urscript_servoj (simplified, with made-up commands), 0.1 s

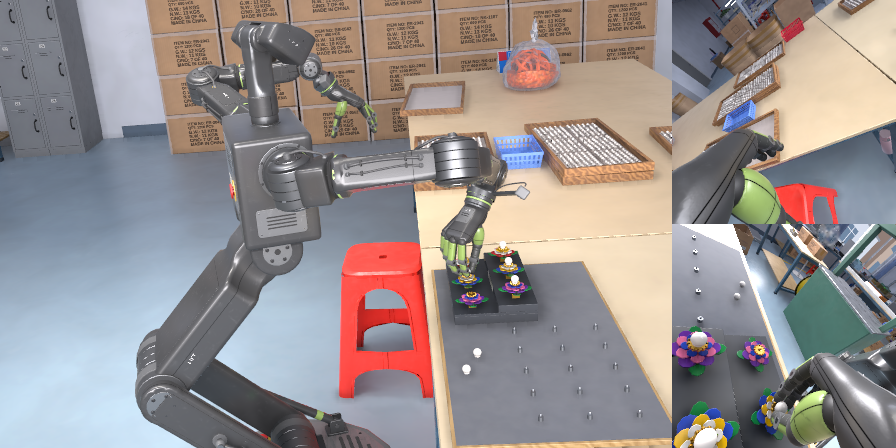R joints 98 26 -116 88 -65 102 28, 408 -186 73, 0 -1 -100, -87 -50 0, 8, tips 14 36 124, 21 58 125, 4 59 125, -12 54 122, -28 56 110. L joints 60 121 -49 124 104 -57 11, 314 457 253, 0 0 -100, -100 0 0, 96, tips 15 12 123, 21 -106 124, 4 -106 125, -13 -107 122, -28 -104 102. Torso joints 347. Base. Camera -153 -1725 815, 17 92 -35, 97 -21 -9
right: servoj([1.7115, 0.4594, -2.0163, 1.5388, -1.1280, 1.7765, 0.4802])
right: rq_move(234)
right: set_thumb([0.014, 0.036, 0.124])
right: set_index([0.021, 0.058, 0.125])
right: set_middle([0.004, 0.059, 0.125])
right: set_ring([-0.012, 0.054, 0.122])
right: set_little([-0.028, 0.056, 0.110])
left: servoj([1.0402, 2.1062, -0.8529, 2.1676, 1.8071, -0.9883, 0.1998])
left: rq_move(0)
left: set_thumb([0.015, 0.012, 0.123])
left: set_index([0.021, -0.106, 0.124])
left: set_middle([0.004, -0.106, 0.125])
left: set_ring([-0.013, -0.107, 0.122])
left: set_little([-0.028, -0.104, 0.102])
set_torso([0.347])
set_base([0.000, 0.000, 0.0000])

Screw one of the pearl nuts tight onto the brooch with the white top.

right: servoj([1.6931, 0.5342, -1.9985, 1.4785, -0.9765, 1.6941, 0.7510])
right: rq_move(255)
right: set_thumb([0.016, 0.041, 0.123])
right: set_index([0.021, 0.055, 0.124])
right: set_middle([0.004, 0.058, 0.125])
left: servoj([1.0406, 2.1056, -0.8506, 2.1660, 1.8089, -0.9909, 0.1989])
set_base([0.000, 0.000, -0.0001])
